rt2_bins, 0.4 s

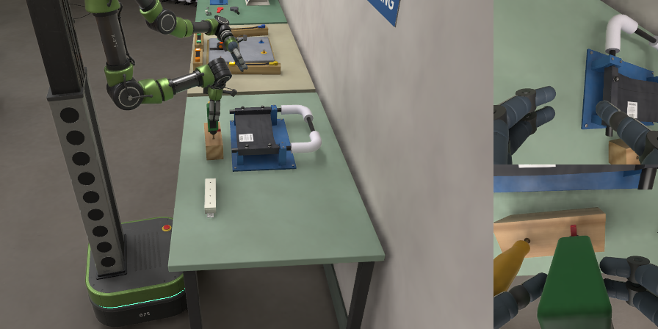R 398 -50 172, -14 1 -99, -10 -99 0, 44, tips 0 -31 130, 12 30 131, -12 30 131. L 610 325 209, 38 -49 -79, -15 -87 47, 41, tips 0 30 145, 12 -29 146, -12 -29 146. Base. Camera 182 -1633 1049, 18 80 -57, 97 -22 -1

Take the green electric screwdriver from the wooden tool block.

0 128 128 128 128 128 128 209 128 138 123 128 120 126 128 121 126 128 128 128 128 128 128 171 128 128 128 128 128 128 128 128 128 128 128 128
